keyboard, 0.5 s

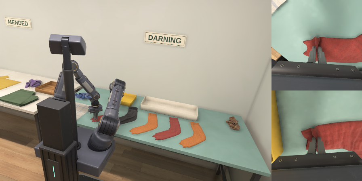R -161 846 1497, 0 100 0, -5 0 -100, 4. L -289 846 1287, 0 100 0, 85 0 52, 6. Base. Camera 861, 3 40 92, 100 -8 0

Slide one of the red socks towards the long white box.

R> r1 L> x1
